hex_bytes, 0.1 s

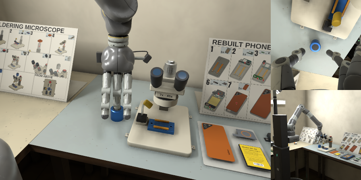R -43 315 534, 0 100 0, 5 0 -100, 71, tips 0 -48 176, 30 124 157, 0 46 178, -30 125 157. Base. Camera 407, 3 47 88, 100 -5 0

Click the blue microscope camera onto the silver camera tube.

8017FF80980080080087D800800800800800800800800800800800800800800800
